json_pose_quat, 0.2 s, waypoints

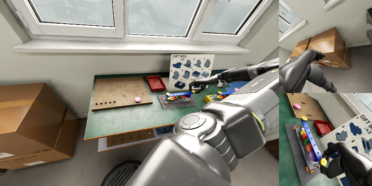R 137 -733 99, 1 0 -100, 100 7 1, 25, tips 15 27 123, 23 67 125, 6 67 124, -10 40 65, -21 39 59. L 450 241 248, 0 0 -100, -100 0 0, 96, tips 15 12 123, 21 -106 124, 4 -106 125, -13 -107 122, -28 -104 102. Base. Head -46 41. Camera 120 -62 559, 42 -54 -73, -71 -70 10
{"right": {"position": [0.137, -0.733, 0.099], "rotation": [0.004, 0.682, 0.732, 0.001], "gripper": 0.025, "thumb": [0.015, 0.027, 0.123], "index": [0.023, 0.067, 0.125], "middle": [0.006, 0.067, 0.124], "ring": [-0.010, 0.040, 0.065], "little": [-0.021, 0.039, 0.059]}, "left": {"position": [0.450, 0.241, 0.248], "rotation": [0.000, -0.707, 0.707, 0.000], "gripper": 0.096, "thumb": [0.015, 0.012, 0.123], "index": [0.021, -0.106, 0.124], "middle": [0.004, -0.106, 0.125], "ring": [-0.013, -0.107, 0.122], "little": [-0.028, -0.104, 0.102]}, "base": [0.000, 0.000, 0.000], "head": [-0.798, 0.721]}

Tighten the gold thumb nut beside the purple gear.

{"right": {"position": [0.137, -0.733, 0.097], "rotation": [0.001, 0.670, 0.743, -0.002], "gripper": 0.031, "thumb": [0.015, 0.023, 0.125], "index": [0.023, 0.069, 0.126], "middle": [0.006, 0.069, 0.125], "ring": [-0.010, 0.040, 0.066], "little": [-0.021, 0.039, 0.060]}, "left": {"position": [0.450, 0.241, 0.249]}, "base": [0.000, 0.000, 0.001]}
